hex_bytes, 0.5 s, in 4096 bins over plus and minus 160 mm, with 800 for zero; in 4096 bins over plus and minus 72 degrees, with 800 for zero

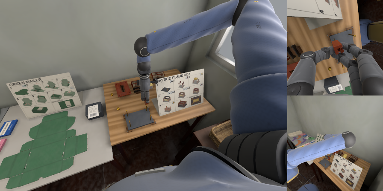R 12 585 499, 5 100 -8, -3 -7 -100, 0, tips 0 -12 173, 15 24 179, -15 -2 173. Base. Head -19 48. Camera 1587, 0 75 67, 100 0 0

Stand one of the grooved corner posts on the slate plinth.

7E47CE89C7AB82D7F1FFF800800800800800800800800800800800800800800
